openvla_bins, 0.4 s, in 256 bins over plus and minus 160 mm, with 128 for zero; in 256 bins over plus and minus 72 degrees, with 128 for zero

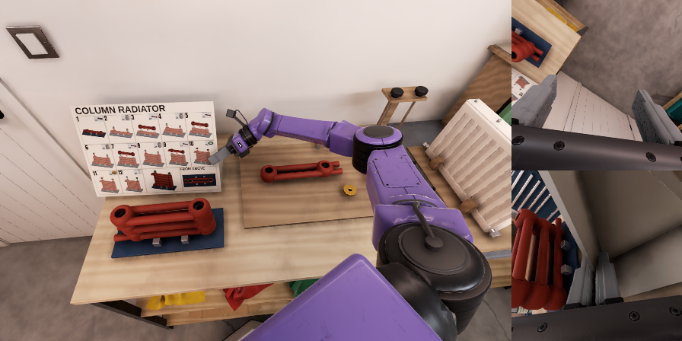R -137 -37 775, -83 53 18, -2 -35 94, 7. L -540 87 229, 0 62 78, -84 43 -34, 94. Base. Head -33 52. Camera 694, 0 -62 -78

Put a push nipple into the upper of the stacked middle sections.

152 112 140 129 125 124 0 128 128 128 128 128 128 255 128 128 128 128 128
